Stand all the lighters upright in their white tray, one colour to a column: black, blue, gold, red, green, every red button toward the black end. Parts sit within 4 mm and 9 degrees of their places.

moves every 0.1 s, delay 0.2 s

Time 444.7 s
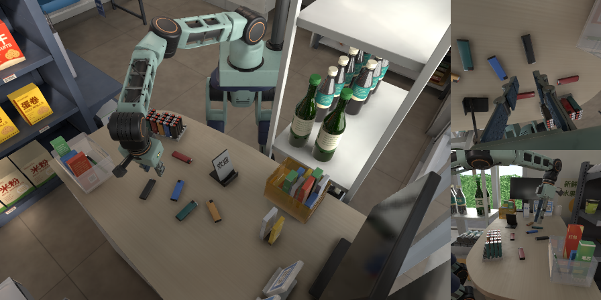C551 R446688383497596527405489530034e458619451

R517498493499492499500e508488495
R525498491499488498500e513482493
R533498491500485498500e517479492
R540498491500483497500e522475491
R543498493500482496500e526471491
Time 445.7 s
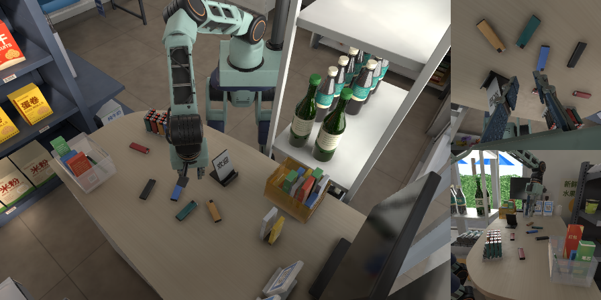C551 R481687377494597523402498480034e481594445

R526488503494492495500e537464511
R520485501492495495500e534467515
R514482499490497495500e531469519
R509479497488498496500e528472521
R506478495488500497500e524476521
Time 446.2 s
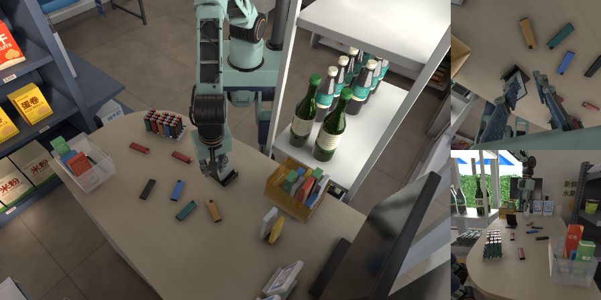C551 R495680378501600510406504466034e500575451

R503477494488501497500e521480520
R500479494489501498500e517484518
R498482495491502498500e512488515
R498486496493502499500e508491512
R498491498496501500500e505494508
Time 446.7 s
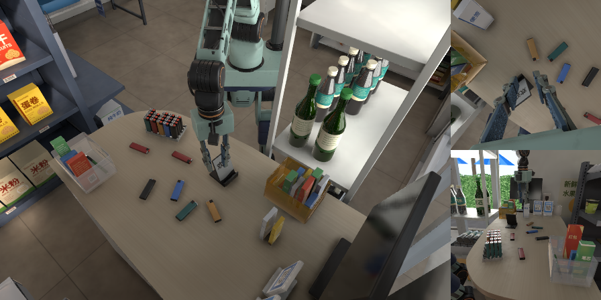C551 R496668375505599488406501467034e511565462

R499495499498500500500e502498503
Re501500501
hold
hold
hold
B499500497
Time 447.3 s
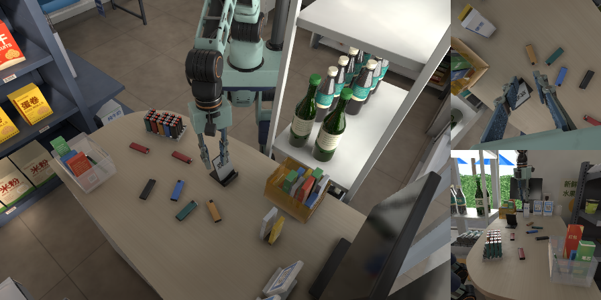C551 R495665375505598483405500468034e512563464

B495501488
B489503475
B484505463
B479506452
B475508443
B472509436
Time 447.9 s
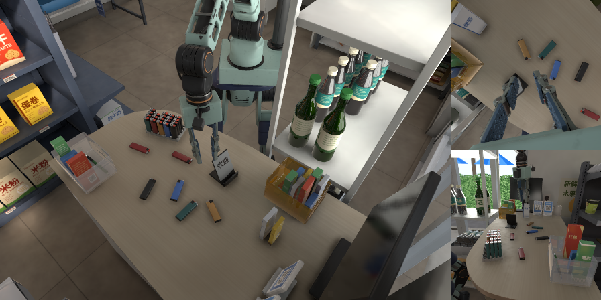C551 R485665383504599483403500476034e509563472

R501500500 B470510430
B469510426
B469510425
B469510425
B470510427
